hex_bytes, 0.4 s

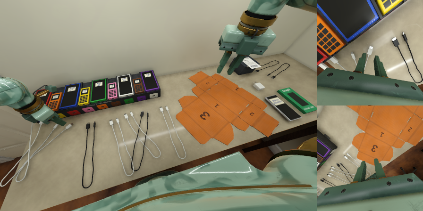R 232 234 309, 0 100 0, 97 0 -24, 24. L -452 443 212, 0 100 1, 85 0 -53, 24. Base. Camera 1266, 0 83 56, 100 0 0

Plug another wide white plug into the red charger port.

800800800800800800C757C37FE92D8038098AEC8B800800800
